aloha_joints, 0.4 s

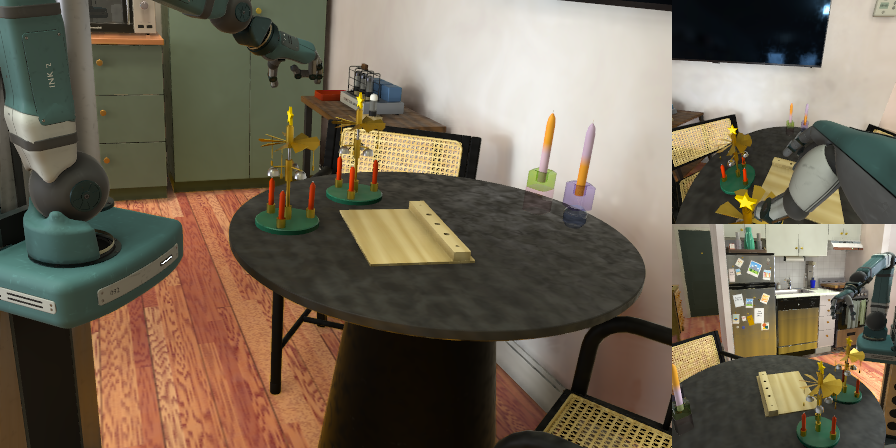R joints -66 -13 123 14 49, 224 467 1081, -24 59 -77, 87 48 11, 48, tips 15 4 124, 15 90 125, 6 43 73. Torso joints 478. Base. Camera 781 -767 1296, -32 88 -36, 93 36 5
[-1.160, -0.235, 2.140, 0.249, 0.857, 0.50, 0.015, 0.004, 0.124, 0.015, 0.090, 0.125, 0.006, 0.043, 0.073, 0.478, 0.000, 0.000, 0.000]

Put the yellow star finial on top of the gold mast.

[-1.150, -0.248, 2.134, 0.270, 0.854, 0.49, 0.015, 0.003, 0.125, 0.015, 0.090, 0.125, 0.006, 0.043, 0.073, 0.478, 0.000, 0.000, 0.000]
